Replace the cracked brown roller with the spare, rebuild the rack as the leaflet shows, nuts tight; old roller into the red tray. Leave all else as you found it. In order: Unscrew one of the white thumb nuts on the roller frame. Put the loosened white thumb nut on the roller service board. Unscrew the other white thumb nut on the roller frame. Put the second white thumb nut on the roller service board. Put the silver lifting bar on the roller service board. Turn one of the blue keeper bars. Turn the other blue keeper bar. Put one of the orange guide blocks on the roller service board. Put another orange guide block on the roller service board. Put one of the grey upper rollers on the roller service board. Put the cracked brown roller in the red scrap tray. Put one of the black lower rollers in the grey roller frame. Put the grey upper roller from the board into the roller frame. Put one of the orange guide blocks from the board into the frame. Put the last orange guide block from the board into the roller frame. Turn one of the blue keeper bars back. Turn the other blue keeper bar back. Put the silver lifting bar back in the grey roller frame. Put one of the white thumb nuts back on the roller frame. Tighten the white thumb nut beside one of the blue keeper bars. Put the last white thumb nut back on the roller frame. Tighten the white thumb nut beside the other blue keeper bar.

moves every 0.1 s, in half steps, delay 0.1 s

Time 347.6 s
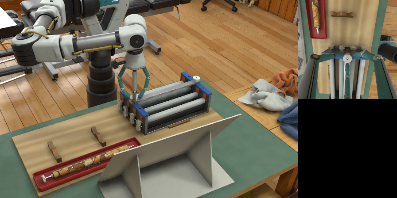C535 R494707547500600500494500600039t500474699i523513699m477513699e407648532

R499450504t500489501i509505501m491505501
R490418506t500485500i513508500m487507500
R476404507t500485500i514508500m486508500e478442506
R450404512e453434510
R429412517e429436515
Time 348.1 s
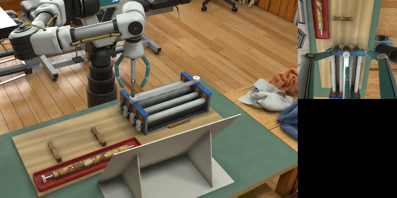C535 R490692547501600500494500600077t500455700i539523700m461522700e405639532

R412426520e413442522
R406432521e407458525
R407438521e411474526
R412442520e419486525
R431454516e433480524
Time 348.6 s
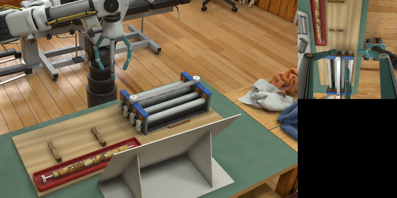C535 R470677551501600500494500600079t500454700i540523700m460523700e386630537

R452466514e448478524
R476482509e470486514
Re486494507
hold
hold
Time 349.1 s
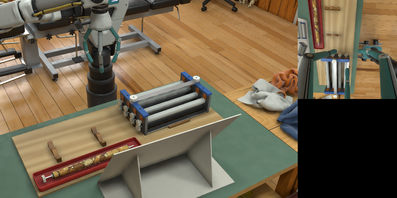C535 R464673552501600500494500600079t500454700i540523700m460523700e380626540

hold
hold
hold
hold
hold
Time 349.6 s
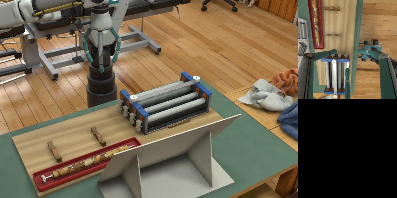C535 R464673552500600500494500600079t500454700i540523700m460523700e380626540

hold
hold
hold
hold
hold
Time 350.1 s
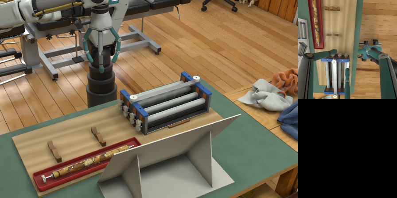C535 R464673552500600500494500600079t500454700i540523700m460523700e380626540

done
